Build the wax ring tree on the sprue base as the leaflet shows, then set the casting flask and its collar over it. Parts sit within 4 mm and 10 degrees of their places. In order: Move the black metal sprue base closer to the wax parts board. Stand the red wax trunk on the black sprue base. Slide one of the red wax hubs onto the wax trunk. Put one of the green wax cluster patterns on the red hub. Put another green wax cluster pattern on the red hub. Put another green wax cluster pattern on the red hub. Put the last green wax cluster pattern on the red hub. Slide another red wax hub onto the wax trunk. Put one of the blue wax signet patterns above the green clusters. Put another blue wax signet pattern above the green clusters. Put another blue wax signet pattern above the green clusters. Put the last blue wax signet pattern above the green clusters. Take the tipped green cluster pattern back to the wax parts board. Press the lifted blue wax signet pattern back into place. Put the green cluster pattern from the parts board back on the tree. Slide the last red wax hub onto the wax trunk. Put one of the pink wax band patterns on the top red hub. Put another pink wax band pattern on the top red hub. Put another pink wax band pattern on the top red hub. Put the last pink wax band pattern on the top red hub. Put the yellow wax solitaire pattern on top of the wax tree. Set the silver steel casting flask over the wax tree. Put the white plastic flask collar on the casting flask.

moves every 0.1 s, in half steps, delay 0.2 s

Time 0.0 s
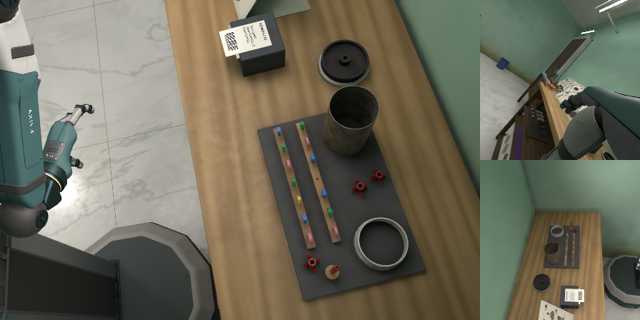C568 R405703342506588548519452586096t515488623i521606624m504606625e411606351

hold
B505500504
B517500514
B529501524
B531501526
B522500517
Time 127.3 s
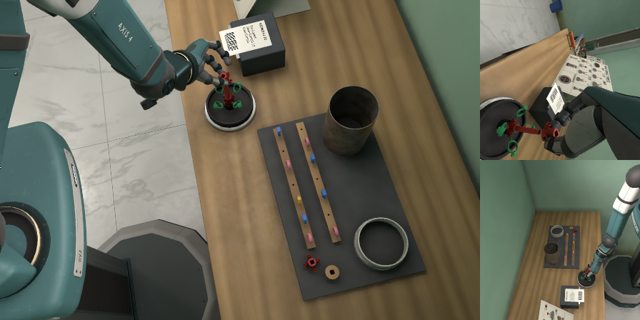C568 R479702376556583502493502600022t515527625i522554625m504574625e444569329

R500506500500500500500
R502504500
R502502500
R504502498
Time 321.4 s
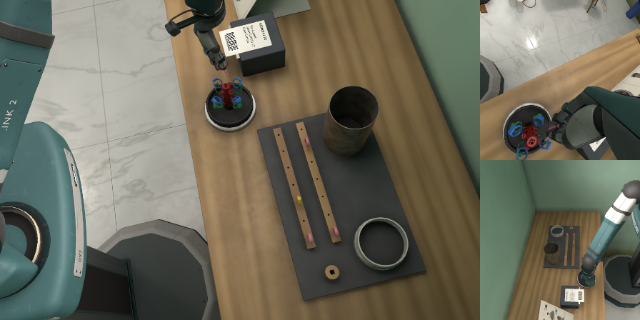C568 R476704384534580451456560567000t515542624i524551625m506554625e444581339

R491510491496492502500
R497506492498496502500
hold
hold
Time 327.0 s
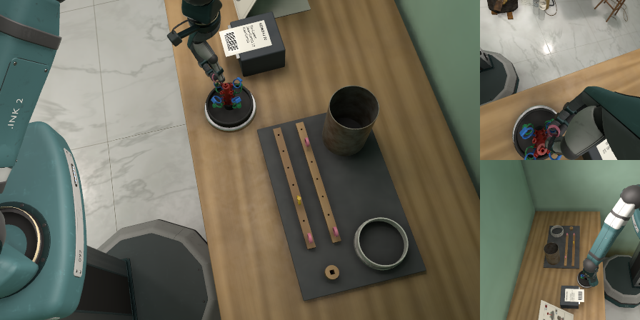C568 R475709381535579450450561561012t514528624i521554625m504555626e445584340

hold
hold
hold
R498498500
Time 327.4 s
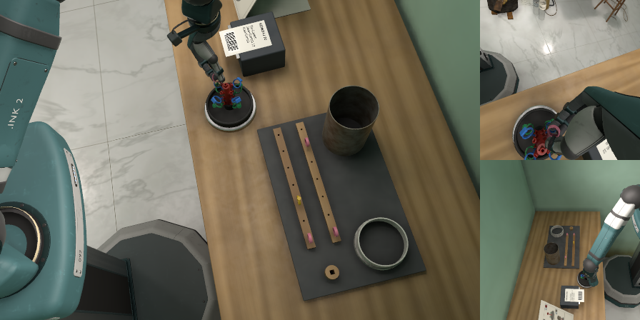C568 R475709381535579450450561561012t514528624i521554625m504555626e445584340

R496496502
R496496504500498500500
R494494506
R491488509500496500500
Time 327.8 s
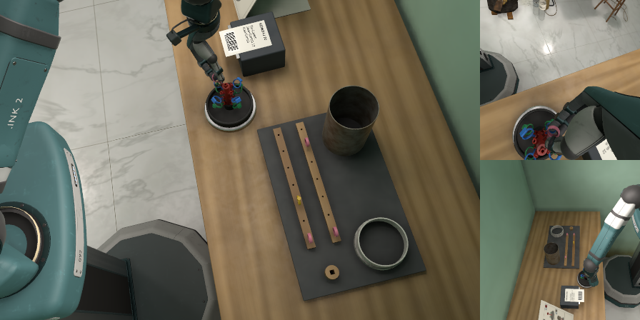C568 R475709381535579450450561561012t514528624i521554625m504555626e445584340

R487484513500496500500
R485480515500496500500
R485476515500496500500
R491476507502502498500
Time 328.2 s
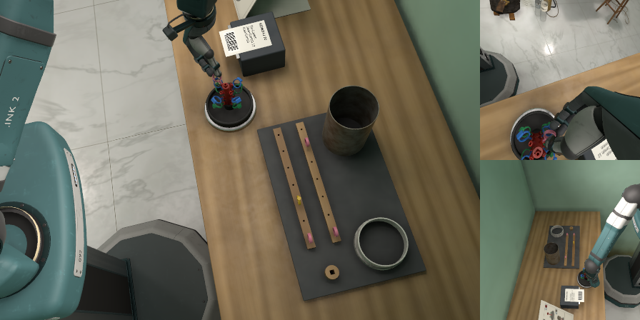C568 R473706383537579451448561560012t514528624i521554625m504555626e443582340

R500478498504510498500
R511478485506520496500
R520478473508528495500
R525482464510532495500
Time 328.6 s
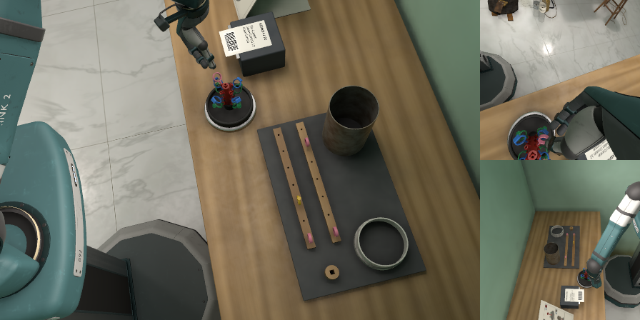C568 R472700384535580451454560565012t514528624i521554625m504555626e442578338

R527484460512534495500
R531488456512534495500
R531490454512534495500
R532494452512534495500
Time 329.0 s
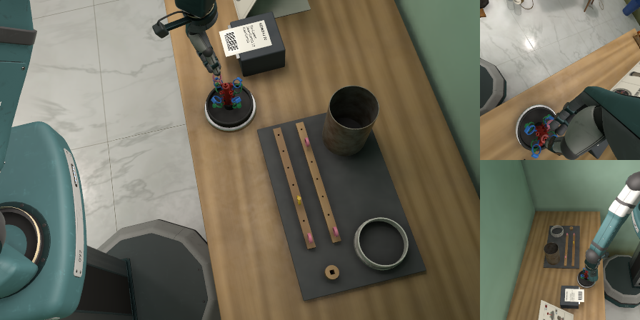C568 R477697377527582450471556578012t514528624i521554625m504555626e444571331

R532496448512534495500
R534500444513534493500
R534502442515534493500
R535506438513534493500
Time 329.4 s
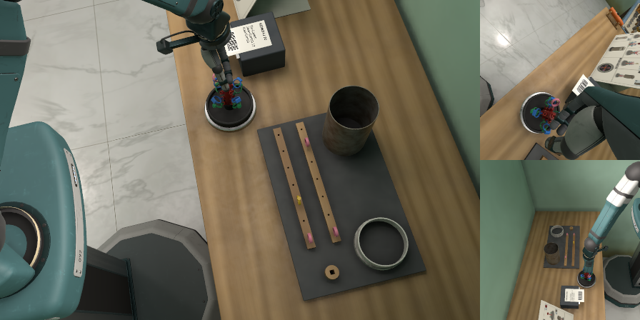C568 R483696366517586452495549587012t514528624i521554625m504555626e447566323

R535508436513532493500
R535512432513532493500
R537512431513534493500
R537514431513534491500
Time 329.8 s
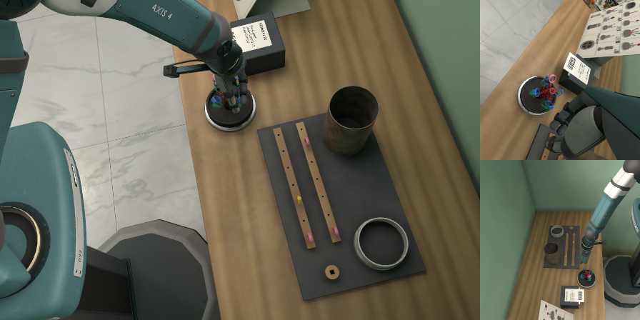C568 R491698352510591459523538589012t514528624i521554625m504555626e451563316

R537516431513532491500
R537518429513532491500
R535520426513534491500
R535520428513534491500
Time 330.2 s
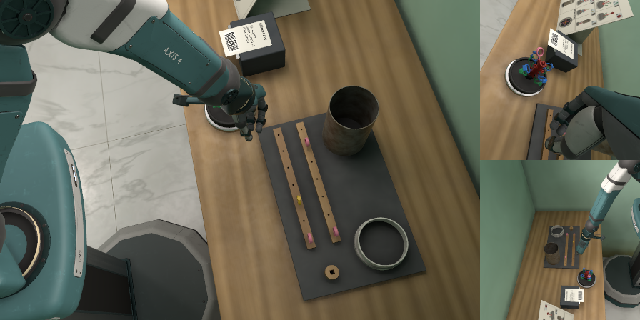C568 R498701339506594465544529585012t514528624i521554625m504555626e457563309

R535520428513532491500
R535520430513532491500
R533520432513534491500
R533520432513534491500
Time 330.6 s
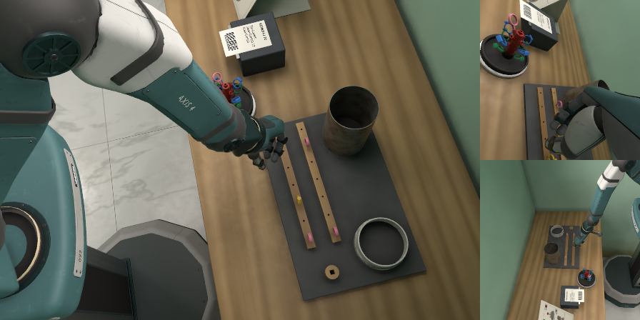C568 R506706323504597474569516571012t514528624i521554625m504555626e464566302

R533520434513532491500
R531518438513532491500
R530518440513532491500
R528518442515534493500
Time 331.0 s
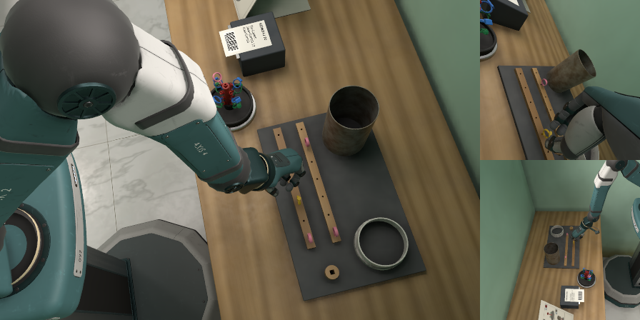C568 R512710312504598482583506555012t514528624i521554625m504555626e471571295

R528518444515534493500
R528518446515532491500
R528518450515530491500
R523518458515526493500
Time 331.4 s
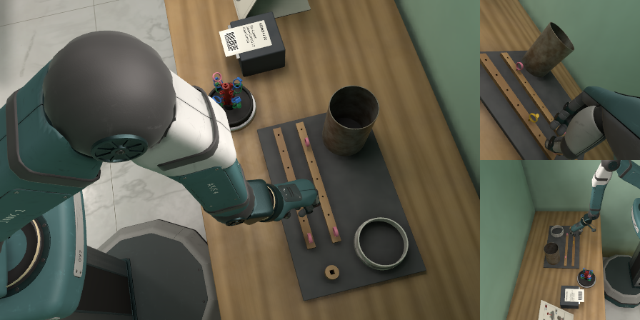C568 R518714301506599492594497533012t514528624i521554625m504555626e477576288

R517520465512522495500
R512520475508516497500
R507518484504508496500
R503510492
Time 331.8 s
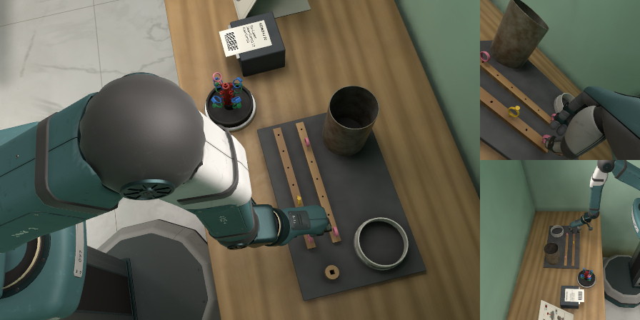C568 R523718293510600500599490514012t514528624i521554625m504555626e482582284

hold
R500500498500500500500
hold
R500504500t501501500i502510500m502510499
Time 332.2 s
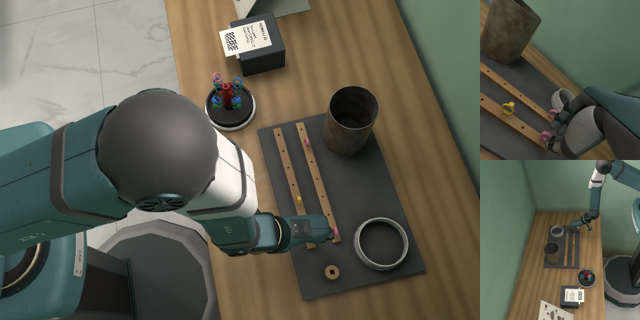C568 R524720292511599501599489512012t514528624i521554625m504555626e483583283

R500514500i503511500
R500524500m502509500
R502528500i501505500
R500526500
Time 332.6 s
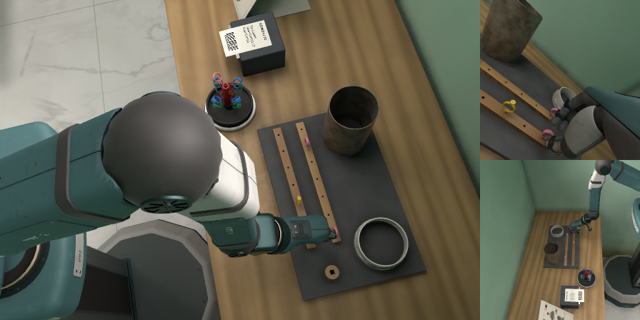C568 R524723292511599501599489512020t515528624i524563625m506564625e484586283

R500516500
hold
hold
hold
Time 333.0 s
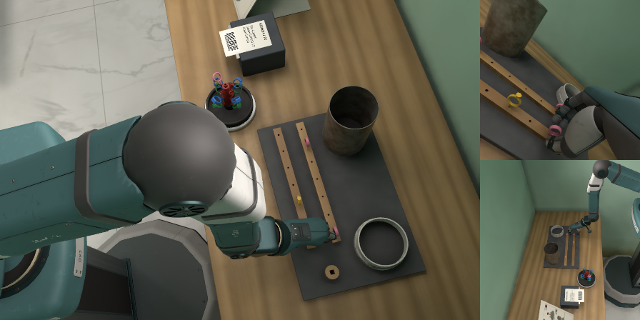C568 R524727292511599501599489512022t515528624i524565625m506565625e486590284

Rt500506500i500495500m500495500
hold
Rm500494500
Rt500504500i500495500m500494500
Rt500504500i500495500m500494500
Rt500504500i500495500m500494500
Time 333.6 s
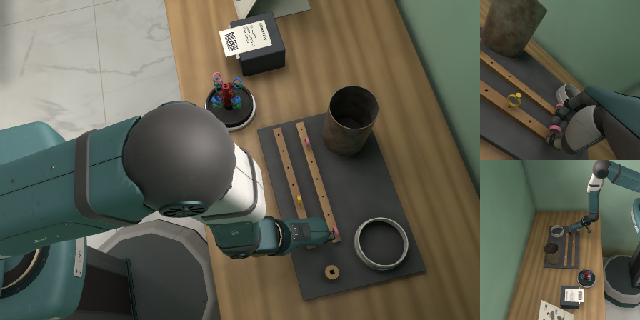C568 R524727292511599501599489512011t515534624i524561625m506560626e486590284

Rt500504500i500495500m500494500
Rt500504500i500495500
R500498500t500504500m500499499
R498496500t500502499i500498499m500497498
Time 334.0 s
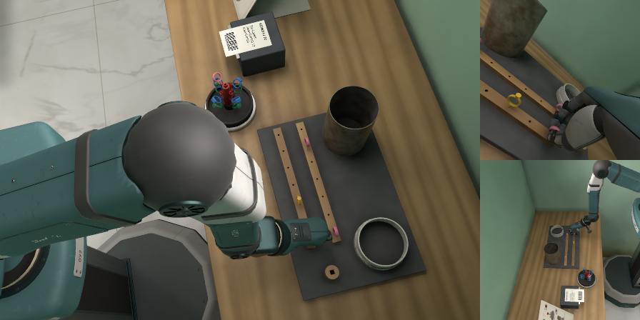C568 R524727292511599501599489512001t515538624i524555626m507553626e486590284

R498490500t500506497i499497498m499496497
R500484500t501508497i499497498m499494498
R500480500
R498480500i499496499
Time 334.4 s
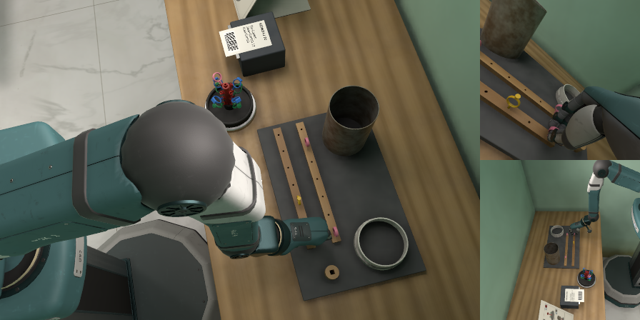C568 R524725292511599501599489512000t515539624i524554625m506552625e485588284

R500486500i499497499m500496498
R500494500
hold
hold
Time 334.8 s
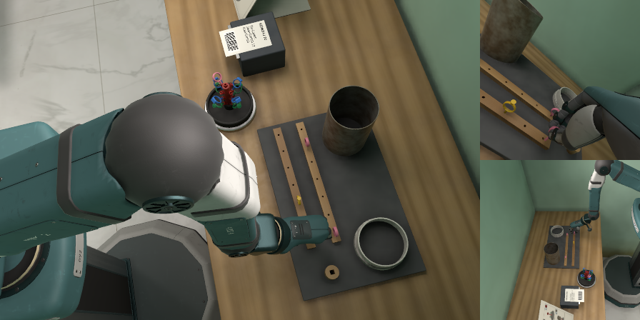C568 R524722292511599501599489512000t515540624i523553625m506551625e483585283

R498486506504504504500
R495474516507506509500
R488468533513510513500
R483466547517512519500
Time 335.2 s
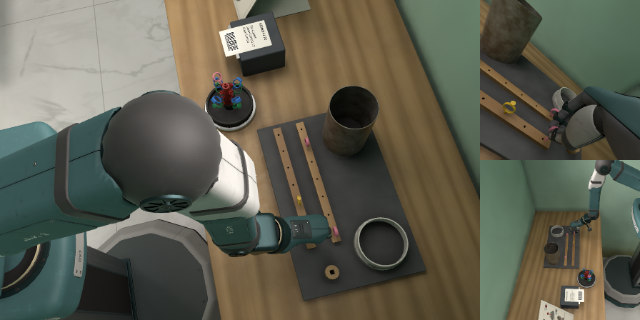C568 R524720293509600503599491510000t515540624i523553625m507551625e481581284

R480468557518516523500
R475470562518518525500
R473474566518518527500
R471476570516518527500
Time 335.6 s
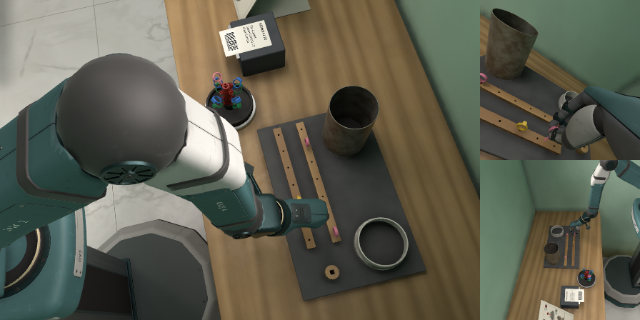C568 R519713304495599515600505499000t515540624i523553625m507551625e475573289

R466478576514518527500
R462480579512520529500
R460484583510520529500
R457486589508522527500
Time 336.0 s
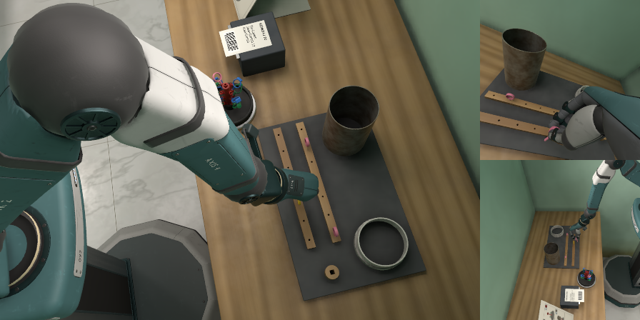C568 R512708319479594528596526487000t515540624i523553625m507551625e468568297

R457488591506524527500
R457492589502524526500
R460494585500526524500
R464496580498528522500
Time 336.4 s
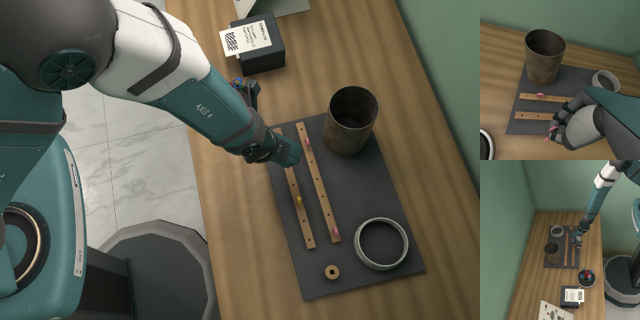C568 R502705338466586537585545473000t515540624i523553625m507551625e462567307

R468498576497528520500
R471498570495528518500
R475502562495526514500
R478506553495520512500
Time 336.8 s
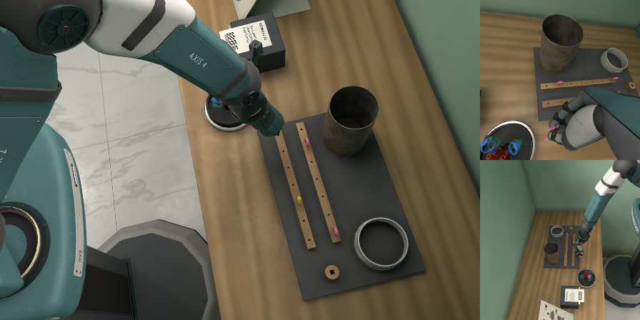C568 R494704355461581543569557456000t515540624i523553625m507551625e458569316

R483508537495512508500
R488508523498506504500
R493506512
hold
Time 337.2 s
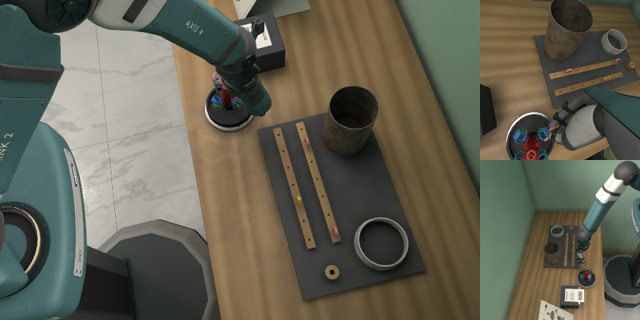C568 R490705365461580546558560445000t515540624i523553625m507551625e457572321

Rt500506498i500498500
hold
R500500500500502500500
R498502500500504500500
